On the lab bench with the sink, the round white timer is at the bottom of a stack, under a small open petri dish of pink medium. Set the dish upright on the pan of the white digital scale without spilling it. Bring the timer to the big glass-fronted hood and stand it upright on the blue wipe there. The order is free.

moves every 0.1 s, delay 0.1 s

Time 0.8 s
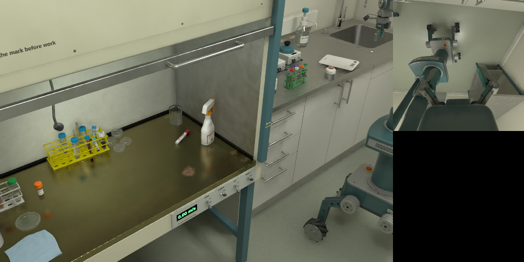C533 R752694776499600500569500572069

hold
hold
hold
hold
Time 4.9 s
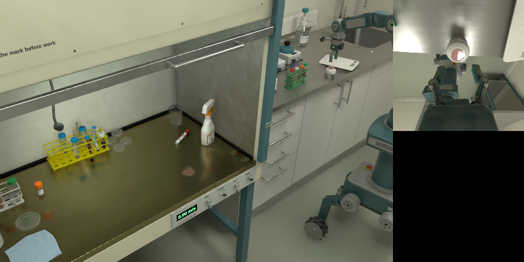C533 R701731792500600500570500571049

R500524500
R501518499
R501509499
R501503500
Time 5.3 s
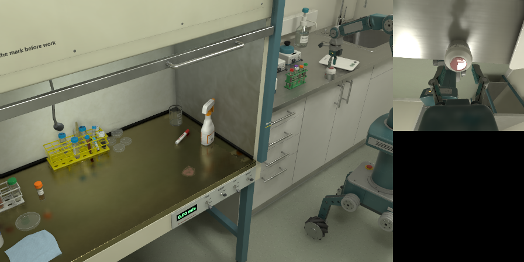C533 R700740792500600500569500572049

hold
hold
R501498499500500501483
hold
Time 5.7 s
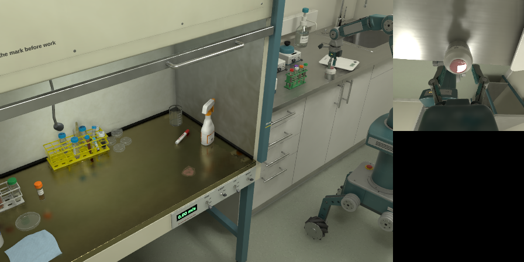C533 R700741792500600500569500572049

hold
hold
R500499500500500500497
hold
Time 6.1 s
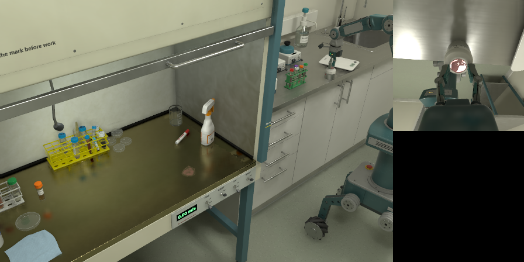C533 R700741792500600500569500572034

R501499499
hold
hold
hold
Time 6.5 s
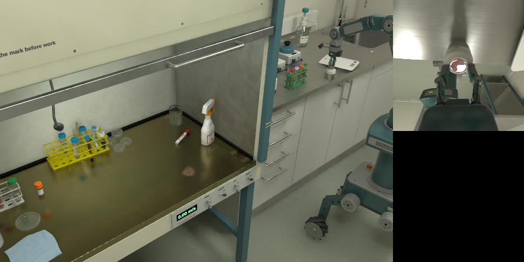C533 R700741792500600500569500572034

R501495500
R501490500
R501485500
R502482502
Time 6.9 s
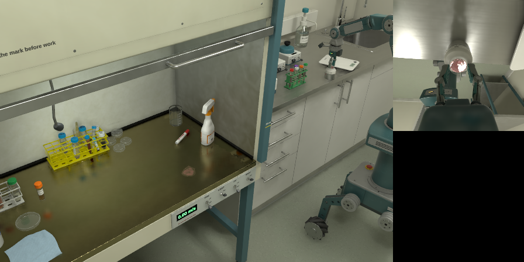C533 R700739792500600500569500572034

R506482509500501499500
R510485517
R514490527500500500500
R518494535
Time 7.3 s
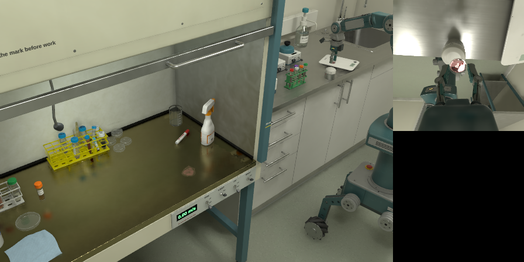C533 R702733796500600500570500571034

R522498541
R524500544
R524501546
R524501545
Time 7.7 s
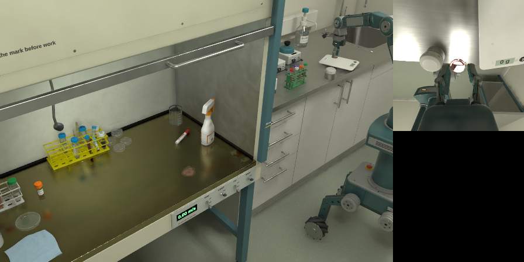C533 R711732813500600500570500572034

R524502545
R523504543
R520509538
R516514529
